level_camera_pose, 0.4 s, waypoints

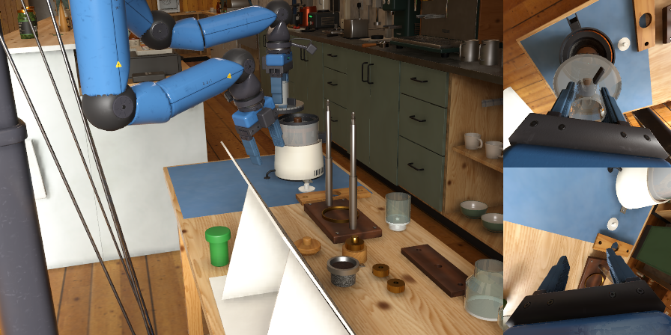R 18 375 1305, 25 94 23, 69 -34 64, 70. L 64 300 1570, -1 100 0, -33 0 -94, 46. Base. Camera 524, -2 30 95, 100 5 0
R504594576525594523569466564070 L516575643499600500467500406046 B500500500

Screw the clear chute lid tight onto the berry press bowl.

R504594576525594523568466564070 L520576643500600500473500404040
